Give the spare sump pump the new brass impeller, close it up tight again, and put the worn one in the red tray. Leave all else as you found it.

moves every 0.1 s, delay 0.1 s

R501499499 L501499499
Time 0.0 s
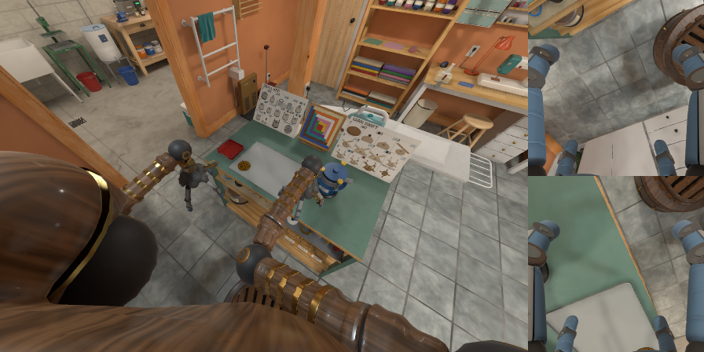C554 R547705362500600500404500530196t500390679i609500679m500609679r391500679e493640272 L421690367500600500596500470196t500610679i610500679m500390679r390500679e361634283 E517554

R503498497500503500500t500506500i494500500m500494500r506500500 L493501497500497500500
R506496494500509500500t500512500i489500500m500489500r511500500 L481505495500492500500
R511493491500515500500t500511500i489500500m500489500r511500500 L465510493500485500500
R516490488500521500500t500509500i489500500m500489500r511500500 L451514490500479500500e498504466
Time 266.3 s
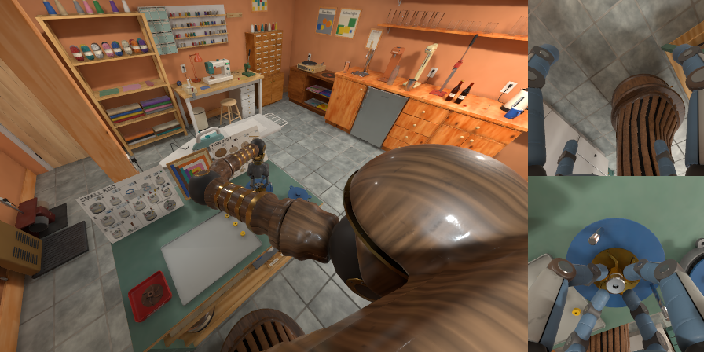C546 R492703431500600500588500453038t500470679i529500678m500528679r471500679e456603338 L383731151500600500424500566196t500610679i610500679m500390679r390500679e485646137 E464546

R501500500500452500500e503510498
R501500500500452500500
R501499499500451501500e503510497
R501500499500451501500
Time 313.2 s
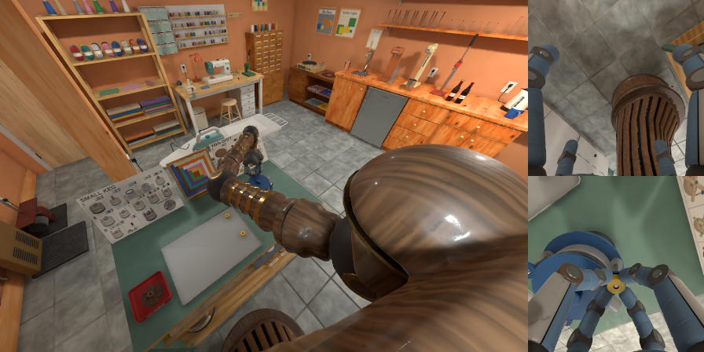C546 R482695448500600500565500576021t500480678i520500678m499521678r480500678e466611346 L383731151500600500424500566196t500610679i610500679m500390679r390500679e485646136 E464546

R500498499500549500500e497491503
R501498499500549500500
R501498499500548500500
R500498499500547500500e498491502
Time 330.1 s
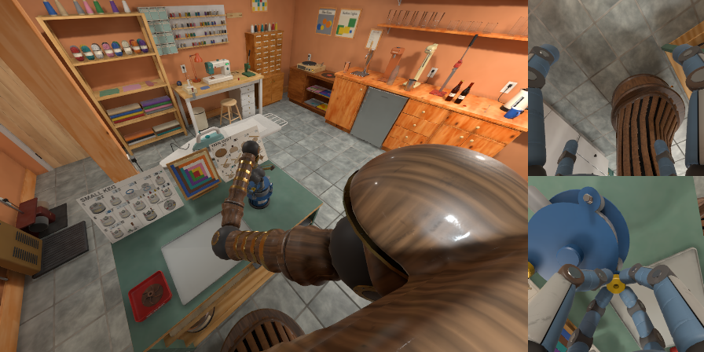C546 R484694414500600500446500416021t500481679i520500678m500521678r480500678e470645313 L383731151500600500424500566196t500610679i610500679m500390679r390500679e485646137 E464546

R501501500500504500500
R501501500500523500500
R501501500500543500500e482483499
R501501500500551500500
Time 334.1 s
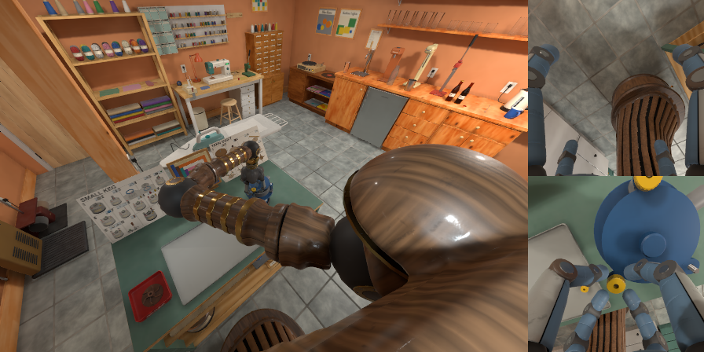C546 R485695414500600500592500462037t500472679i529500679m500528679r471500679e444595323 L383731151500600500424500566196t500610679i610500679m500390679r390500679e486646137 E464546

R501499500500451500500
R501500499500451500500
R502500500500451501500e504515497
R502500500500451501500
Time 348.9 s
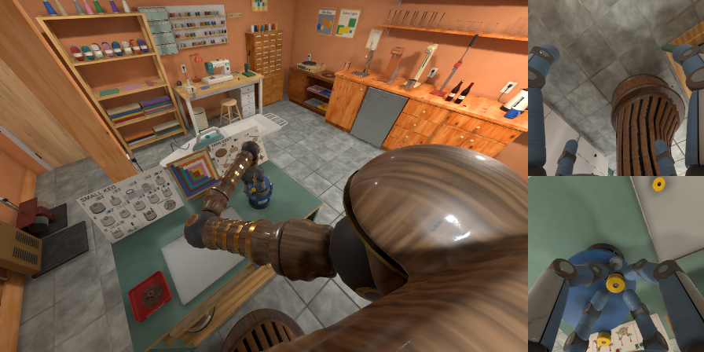C546 R485695414501600500410501544038t500471679i528500679m500529679r471500678e453624315 L383731151500600500424500566196t500610679i610500679m500390679r390500679e485646137 E464546

R501500500500449501500e514520498
R502500500500449500500
R502500500500449500500e516520499
R502500499500448501500t500506500i495500500m500495500r505500500
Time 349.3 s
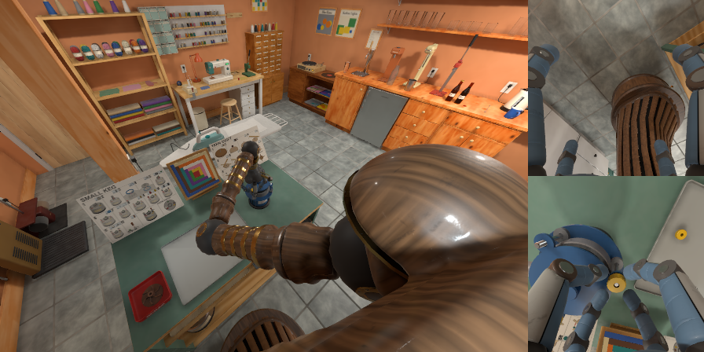C546 R485695414501600500405501468038t500471679i528500679m500529679r471500678e460634313 L383731151500600500424500566196t500610679i610500679m500390679r390500679e485646137 E464546

R501500500500447501500t500511500i489500500m500489500r510500500e518520500
R502500500500459500500t500504500i497500500m500497500r503500500
R502500500500481500500t500504498i493500497m500493497r506500497
Rt500507496i489500494m501488494r511500495
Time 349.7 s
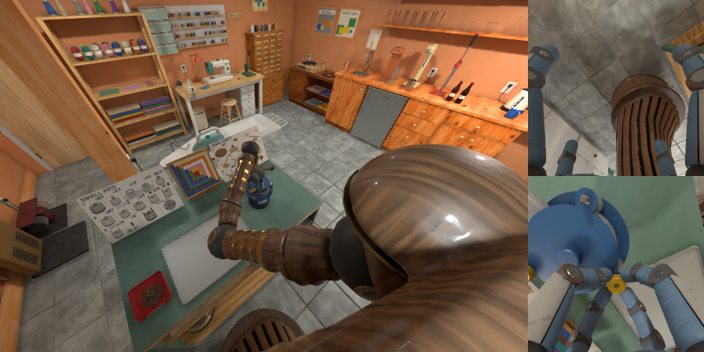C546 R485695414501600500446500416025t500478679i523500679m500523679r477500679e467642313 L383731151500600500425500566196t500610679i610500679m500390679r390500679e485646137 E464546

Rt500509495i487500493m501486493r513500494
Rt500506497i490500495m500489495r509501496
R501499500500513501500
R501498500500534501500e486484501
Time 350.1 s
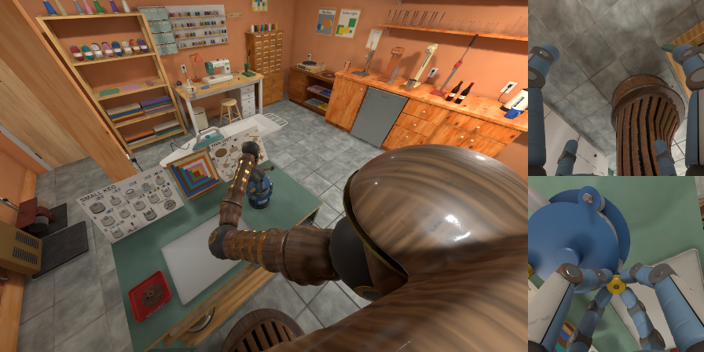C546 R485695414500600500444500417022t500480678i521500678m500521678r480500677e468643313 L383731151500600500424500566196t500610679i610500679m500390679r390500679e485646137 E464546

R501499500500548500500i490501495m499489495r509499496
R501499500500552499500t500507497i488501494m499487494r510499495e480477501
R501498500500552500500t500508496i486501493m498485493r512499494
R501499500500551500500i486502493e483477503
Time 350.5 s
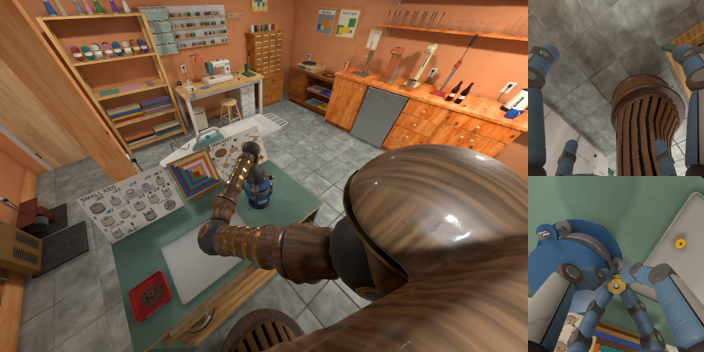C546 R484695414500600500403500474021t500480678i521499678m501521678r480500677e461635313 L383731151500600500424500566196t500610679i610500679m500390679r390500679e485646137 E464546

R501499500500551499500m498486493
R501499500500551499500e486478504
R501499500500551500500
R501499500500550500500e488478505
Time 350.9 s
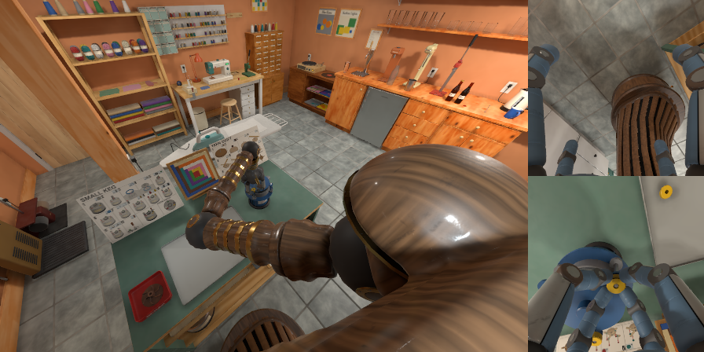C546 R485695414500600500413500550021t500480678i521499678m500520678r480500677e454626315 L383731151500600500424500566196t500610679i610500679m500390679r390500679e485646137 E464546

R501499500500549500500
R501499500500549500500e491480505
R502499500500549500500
R502499500500549500500e493481506
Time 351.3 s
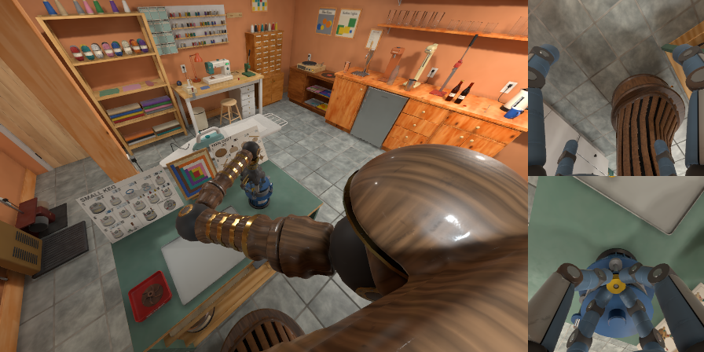C546 R485695414500600500471500596021t500480678i520499678m500520678r480499678e449617316 L383731151500600500424500566196t500610679i610500679m500390679r390500679e485646137 E464546

R501499500500548500500
R501499500500548500500e494482506
R501499501500549500500
R502499500500549500500e496483506
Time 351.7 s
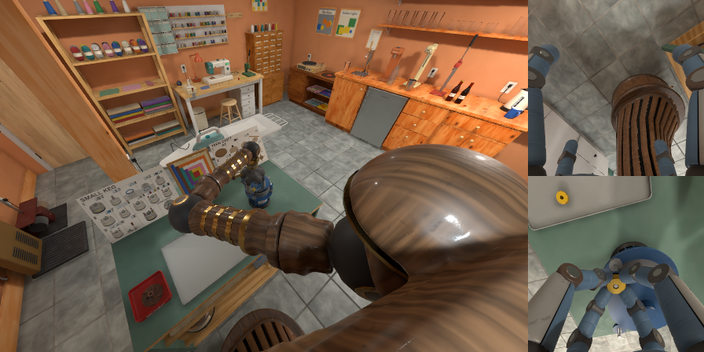C546 R484695414500600500543500590021t500480678i520499678m500520678r480499678e446608319 L383731151500600500425500566196t500610679i610500679m500390679r390500679e485646137 E464546

R502499500500549500500i487503493r512499493
R502499500500549500500e497484506
R502499500500549500500
R502499500500549500500e497485505
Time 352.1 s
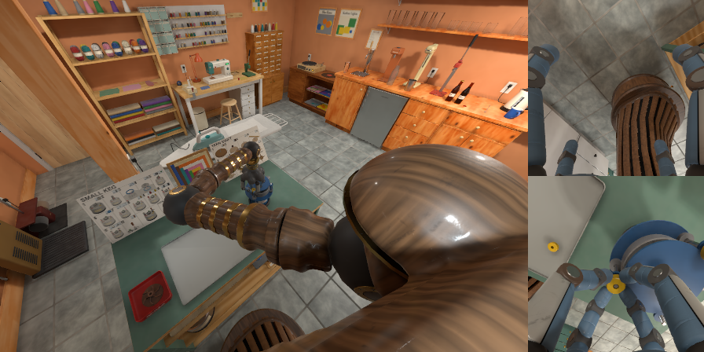C546 R485696414500600500593500536021t500480678i520500678m500520678r480499677e445602321 L383731151500600500424500566196t500610679i610500679m500390679r390500679e486646137 E464546

R501499500500549500500
R501499500500549500500
R502499500500548500500e499487505
R502499500500548500500
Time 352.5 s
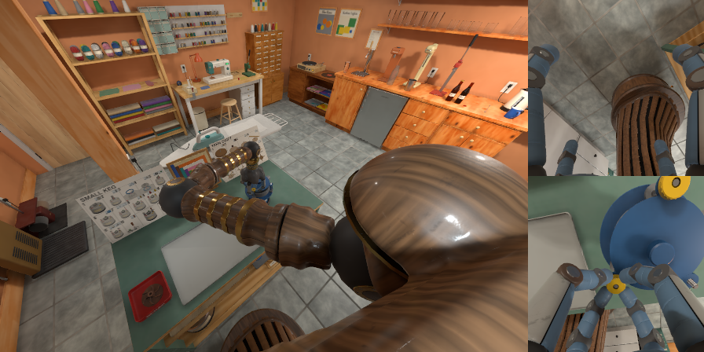C546 R485695414500600500593500463021t500480678i520500678m499520678r480499677e444596323 L383731151500600500424500566196t500610679i610500679m500390679r390500679e486646137 E464546

R502499500500548500500e499487505
R501499500500548499500
R501499500500547500500t500505497i492502496m500492495r508500496
R501499500500546500500t500501499i499500499m500498499r501500499e500488505
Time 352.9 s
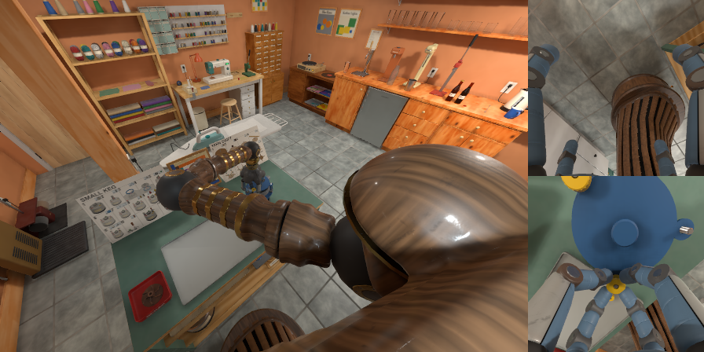C546 R485695414500600500544500410021t500480678i520500678m499521679r479499677e444590325 L383731151500600500425500566196t500610679i610500679m500390679r390500679e486646137 E464546

R501499500500543500500t500499500i501500500m500501500r499500500
R502499500500527500500t500498500i501500500m500501500r498500500
R502499500500510500500t500498500i501500500m499501500r498499500
Rt500497500i502500500m499502500r498499500
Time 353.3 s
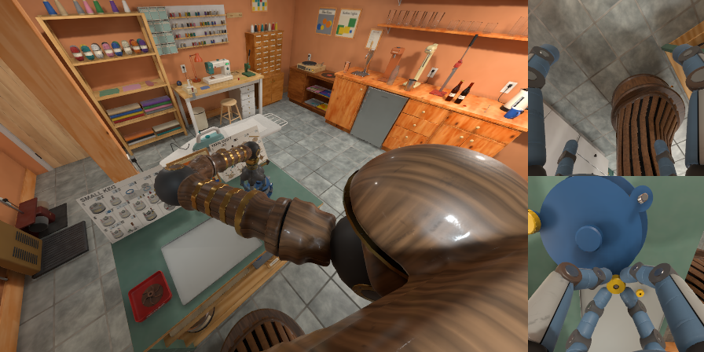C546 R485695414500600500495500400025t500478678i522500678m500523679r477500678e443587327 L383731151500600500424500566196t500610679i610500679m500390679r390500679e485646137 E464546

Rt500495500i505500500m500506499r495500500
Rt500495501i505500501m500506500r495501501
Ri505500501m501504500
R501494499
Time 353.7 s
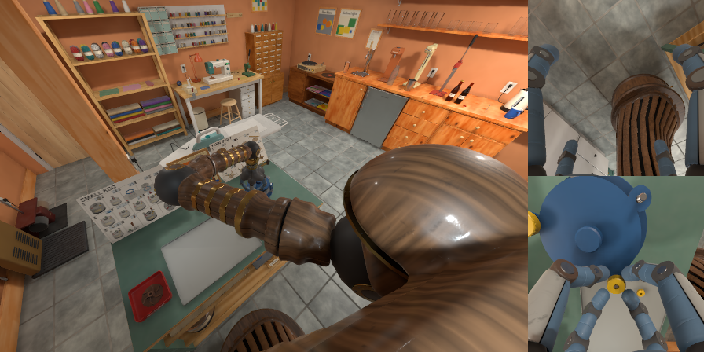C546 R485695414500600500495500400036t500473679i526500678m499528679r473500678e443587327 L383731151500600500424500566196t500610679i610500679m500390679r390500679e486646137 E464546

R501482499t500499500
R500474496500494500500
R497476489500482500500e492487488
R495484482500470500500e491494483
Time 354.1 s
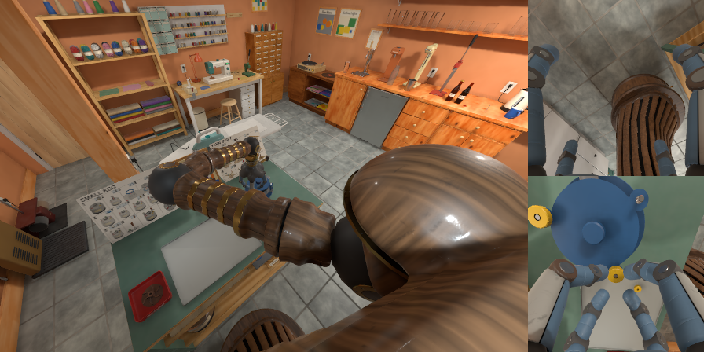C546 R484688412500600500502500400037t500472679i528500679m500528679r472500679e442583325 L383731151500600500424500566196t500610679i610500679m500390679r390500679e485646137 E464546

R494494480500460500500e492501482
R494503480500455500500e493508481
R494508480499453500500e494514479
R495510479499453500500e495517478
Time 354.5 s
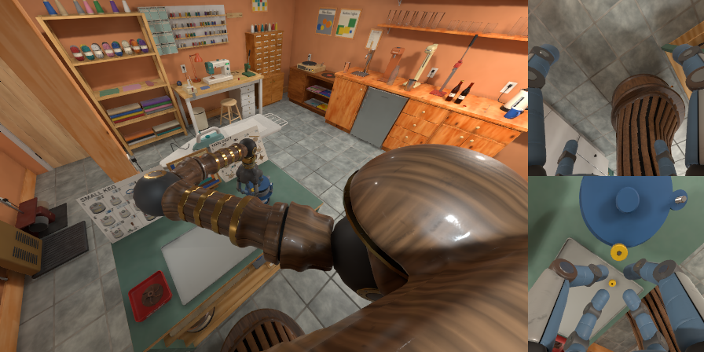C546 R481686404500600501560501420037t500472679i528500679m500528679r472500679e438582317 L383731151500600500425500566196t500610679i610500679m500390679r390500679e486646137 E464546

R494514478500452500500e495517476
R493517476500452500500e496520474
R493522475500451500500e499527473
R492529475500450500500e501531471
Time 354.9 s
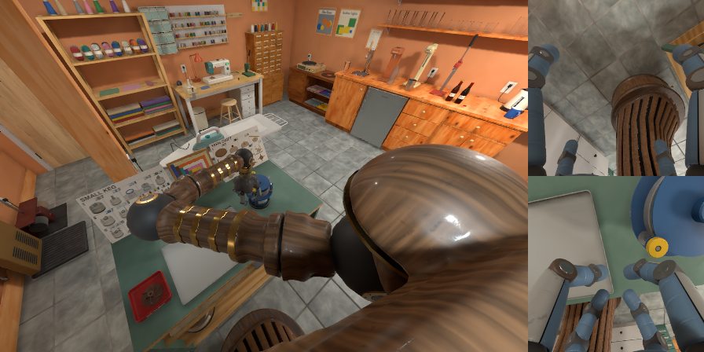C546 R477692394500600500598500481037t500472679i528500679m500528679r472500679e436591305 L383731151500600500424500566196t500610679i610500679m500390679r390500679e486646137 E464546

R492535474499450500500e504535470
R492538474499448501500e508539469
R493539474500447501500e511541467
R493539474500447501500
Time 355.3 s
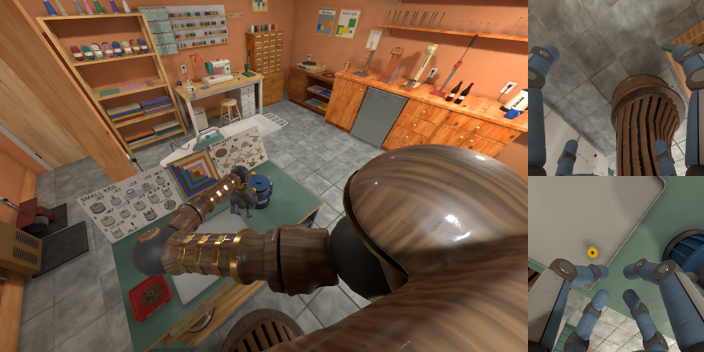C546 R473708383500600500583500556037t500472679i528500679m500528679r472500679e438606292 L383731151500600500424500566196t500610679i610500679m500390679r390500679e486646137 E464546

R493536475500451501500
R493532478500456500500
R495526483500464500500
R497518488500475501500
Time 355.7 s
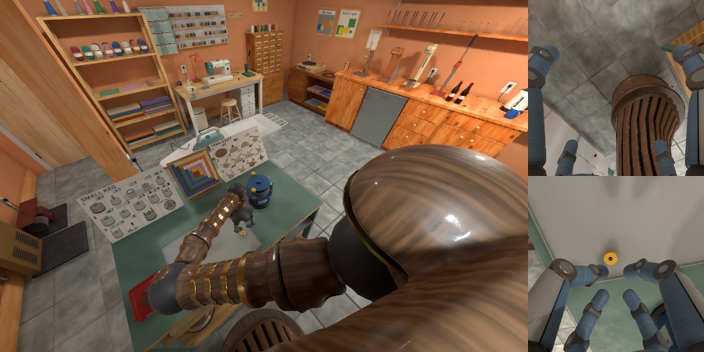C546 R470724373501600500525500597037t500472679i529500679m500528679r472500679e445624277 L383731151500600500424500566196t500610679i610500679m500390679r390500679e486646137 E464546

R499510493499486501500e506508493
R500504497
R501501500500499500500
hold
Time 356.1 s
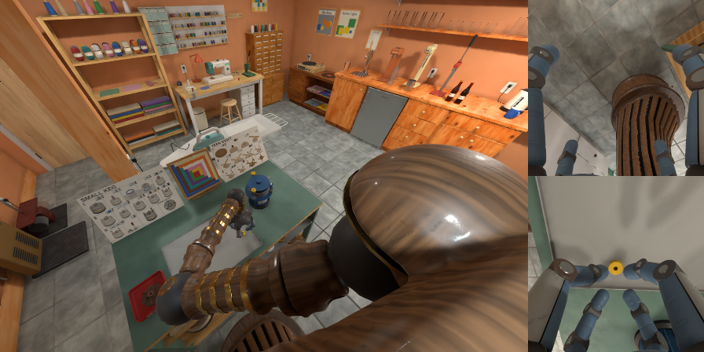C546 R469728370500600500507500600037t500472679i529500679m500528679r472500679e449630273 L383731151500600500424500566196t500610679i610500679m500390679r390500679e485646137 E464546

hold
R502507499
R502517499
R502524500
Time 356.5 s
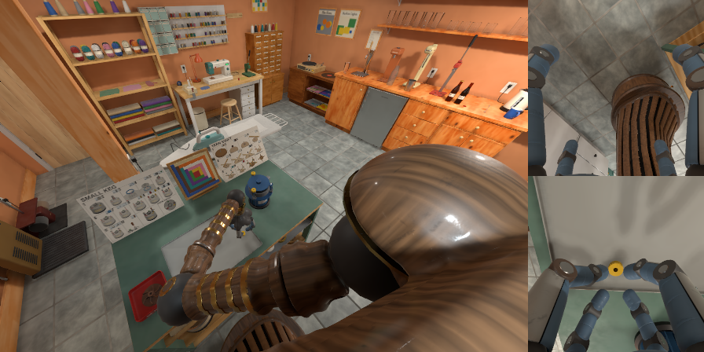C546 R469730370501600500507500600037t500472679i529500679m500528679r472500679e449631272 L383731151500600500424500566196t500610679i610500679m500390679r390500679e486646138 E464546

R501526500t500503500i497500500m500498500r502500500
R501521500t500508500i491500500m500492500r508500500
R501514499t500504500i497500500m500497500r503500500
R501506499t500504498i493500497m500494497r506500497
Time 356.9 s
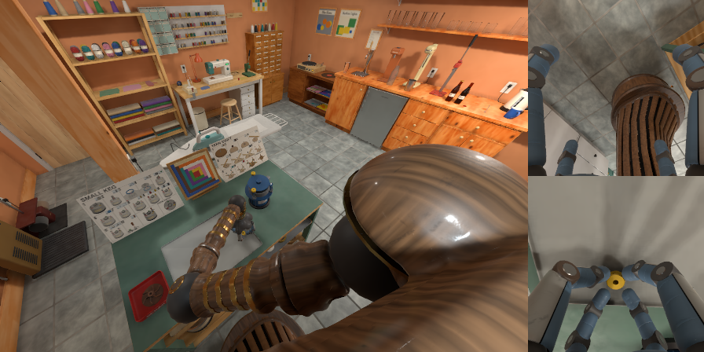C546 R469740370501600500507500600029t500477679i524500679m500525679r476500679e452635274 L383731151500600500424500566196t500610679i610500679m500390679r390500679e486646137 E464546

Rt500502500i497500500m500498500r502500500
R501500500t500504501i496500501m500497501r503500501
R501500500t500501501i502500501m500503501r497500501
R501498500t500501498i495500496m500497497r504500497
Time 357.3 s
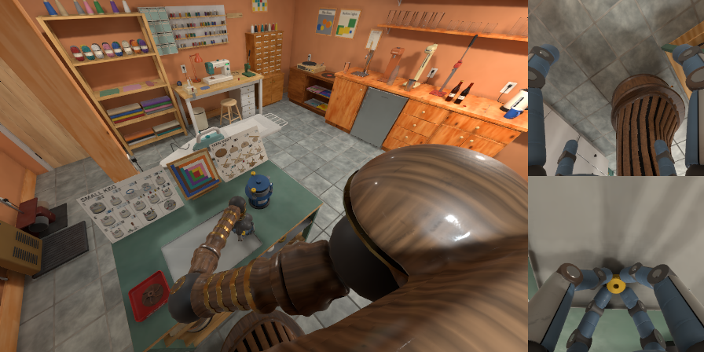C546 R469741370501600500507500600024t500479679i521500680m500522679r478500679e453636274 L383731151500600500424500566196t500610679i610500679m500390679r390500679e486646137 E464546

R501488500t500505496i490500493m500490494r510500494
R502474502500499501500t500508494i486500492m500487493r513500493e492489498
R508460509500491501500t500507496i488500494m500489495e492490503
R514451517500483500500t500507496e496495509
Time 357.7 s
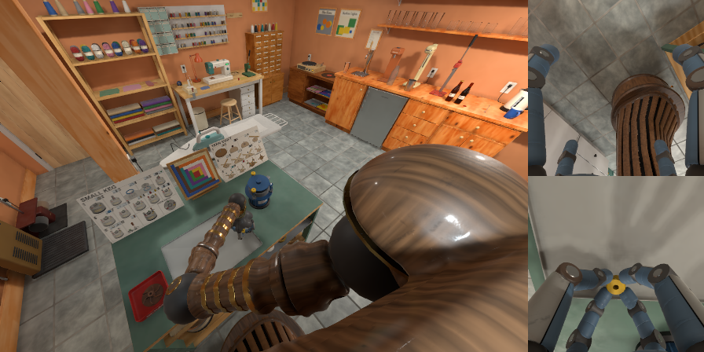C546 R469734371500600500504500600021t500480677i520500677m500521677r479500677e451634273 L383731151500600500424500566196t500610679i610500679m500390679r390500679e486646137 E464546

R519449524500476499500i489500495e501502517
R522450529499472500500
R524451531499470500500
R524451531500469500500
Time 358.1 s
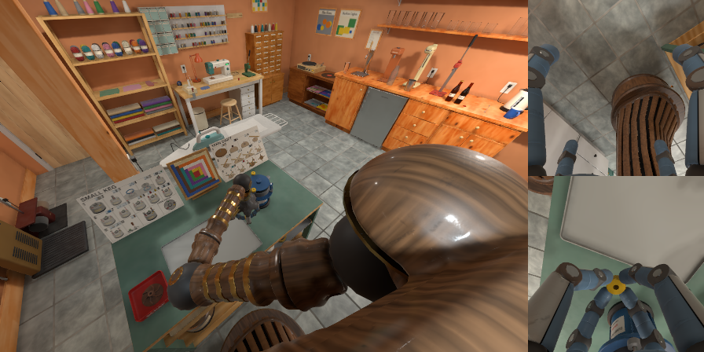C546 R477711382500600500468500595021t500480677i520500678m500521677r479500677e451633280 L383731151500600500425500566196t500610679i610500679m500390679r390500679e486646137 E464546

R524453532500469500500e509504537
R526456534500468500500e510501543
R529466538500463500500e517506547
R533477542500457500500e525511550
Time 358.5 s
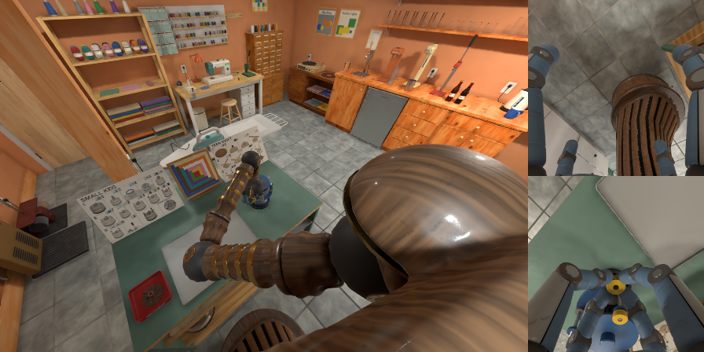C546 R487692396500600500427500568021t500480677i520500678m500521677r479500677e455636296 L383731151500600500424500566196t500610679i610500679m500390679r390500679e485646137 E464546

R535486546500454500500e530511552
R536492547500453500500e532508551
R534495544501456501500e531505545
R530496538501461501500e525499539
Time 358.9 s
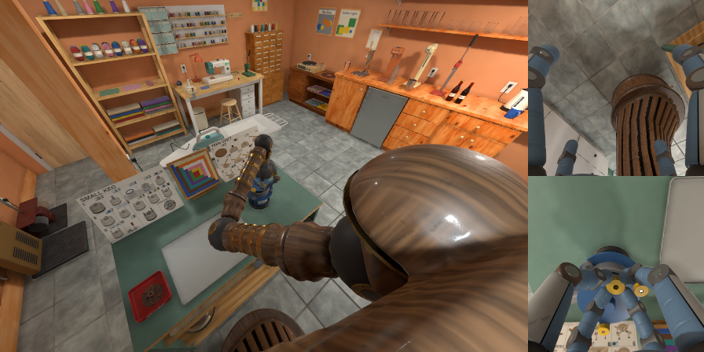C546 R501686416501600499400501506021t500480677i520500678m500521677r479500677e467639318 L383731151500600500424500566196t500610679i610500679m500390679r390500679e485646137 E464546

R523496529501470500500e513491530
R516497520501480500500e506491520
R509498510501489500500e504496509
hold
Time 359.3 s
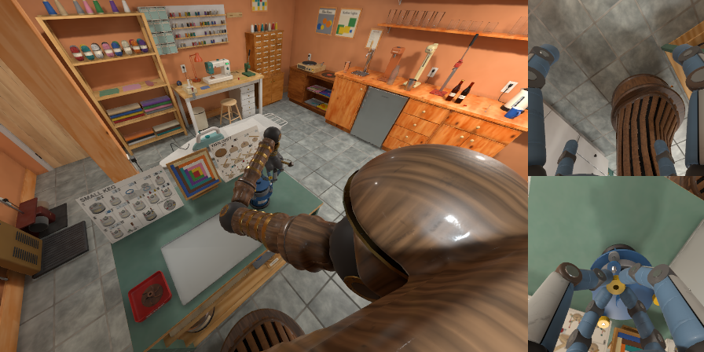C546 R510685427500600499406500466021t500480677i520500678m500521677r479500677e474636332 L383731151500600500425500566196t500610679i610500679m500390679r390500679e485646137 E464546

hold
R501500499501500500500
hold
hold
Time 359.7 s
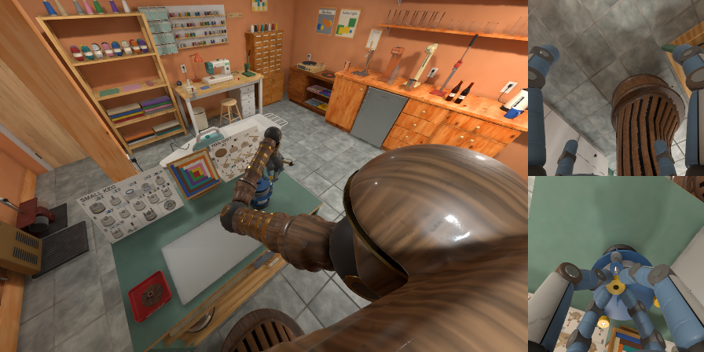C546 R510685427500600500406500465021t500480677i520500678m500521677r479500677e475637333 L383731151500600500424500566196t500610679i610500679m500390679r390500679e485646137 E464546

R501504500500488500500
R501509500500472500500
R502511499500467500500e514514497
R502509499500470501500e511512497
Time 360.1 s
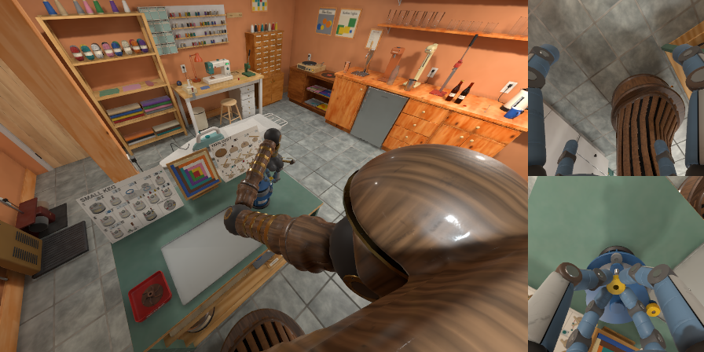C546 R510687428501600500419501441021t500480677i520500678m500521677r479500677e478640332 L383731151500600500424500566196t500610679i610500679m500390679r390500679e485646137 E464546

R501509499500480501500e508509498
R501510499t500507496i490499495m501490495
R501511499
R501511499
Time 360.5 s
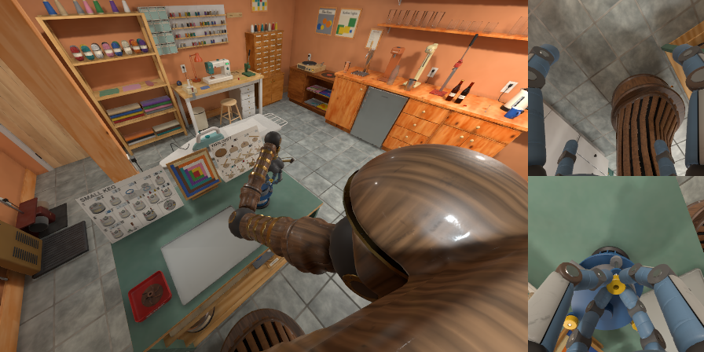C546 R510692428500600500436500423021t500480677i520500678m500521677r479500677e481644331 L383731151500600500424500566196t500610679i610500679m500390679r390500679e485646137 E464546

R501507499
hold
hold
hold
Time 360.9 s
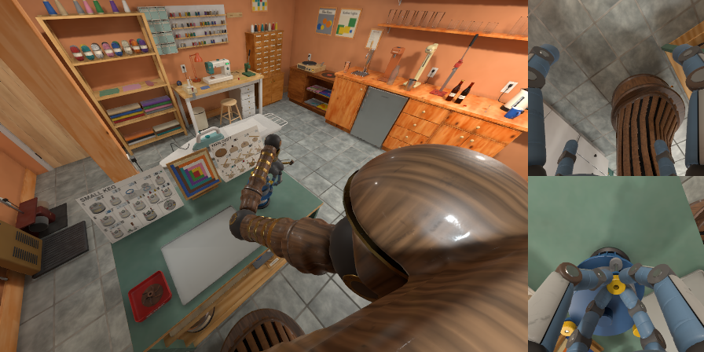C546 R510694427500600500435500424021t500480677i520500678m500521677r479500677e482645330 L383731151500600500424500566196t500610679i610500679m500390679r390500679e485646137 E464546

R501499500501523500500
R501499500500545500500e483483503
R501499500500552500500
R501499500500552500500e481480504
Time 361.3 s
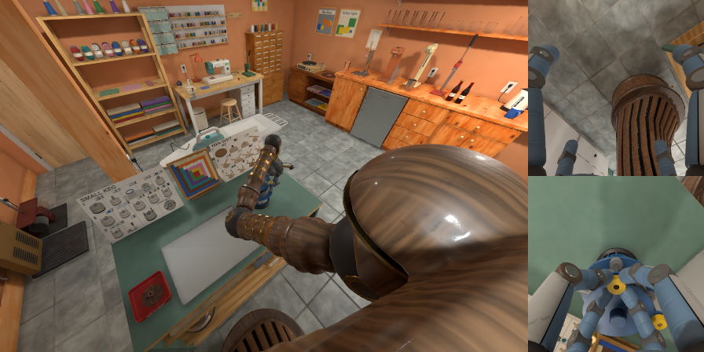C546 R510695428500600500409500458021t500481677i520499678m501521677r479501677e479642330 L383731151500600500424500566196t500610679i610500679m500390679r390500679e485646137 E464546

R501499500500552500500t500507496i489500494r510499495
R501499500500552500500e483479505
R501499500500551499500
R501499500500551499500e485479505
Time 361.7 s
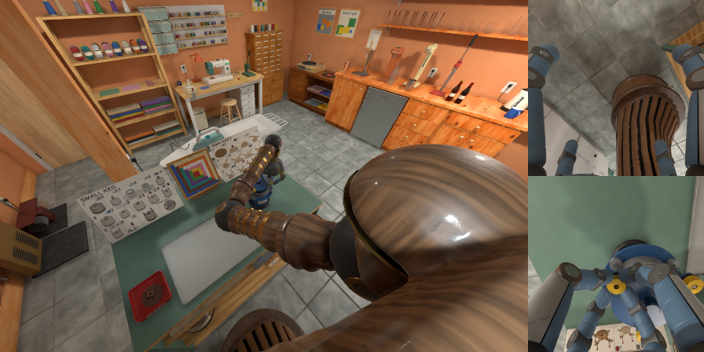C546 R510695427499600500406499535021t500480677i520499678m502521677r480501677e471633332 L383731151500600500424500566196t500610679i610500679m500390679r390500679e485646137 E464546

R501499500500551500500
R501499500500551500500t500508496i489502495m498490495r509498496
R502499500500551500500e489479507
R502499501500550500500
